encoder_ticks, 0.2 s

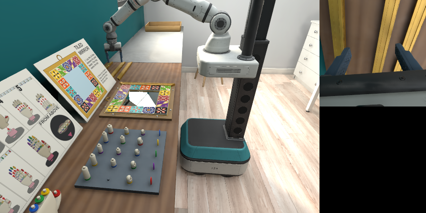R joints 5 61 66 0 53 72, 742 -65 59, -1 0 -100, -98 -21 1, 81. Torso joints 505. Base. Camera 262 1230 502, 11 -84 -53, -99 -11 -3
2110,2743,2800,2047,2654,2872,81,505,0,0,2048

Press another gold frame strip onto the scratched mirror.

2135,2803,2672,2045,2720,2942,81,505,0,0,2048
